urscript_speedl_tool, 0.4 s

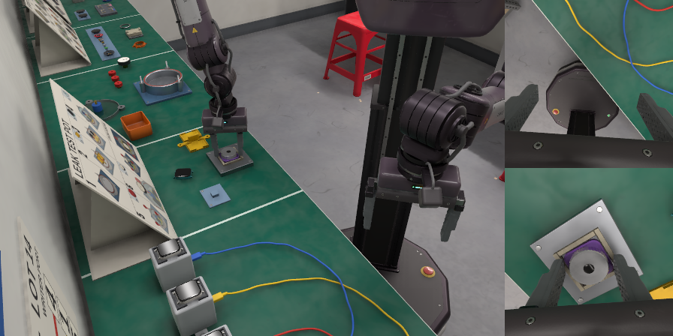R -101 681 920, 0 100 0, -100 0 0, 53. L 223 528 485, 0 100 0, -96 0 28, 110. Base. Camera 1517, -3 63 78, 100 5 0

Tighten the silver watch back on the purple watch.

speedl(in_tool([-0.001, -0.001, -0.001, 0.01, 0.00, -0.28]), a=5) # right
rq_move(180) # right
speedl(in_tool([0.000, 0.000, 0.000, 0.00, 0.00, 0.00]), a=5) # left
rq_move(0) # left
set_base([0.000, 0.000, 0.000])
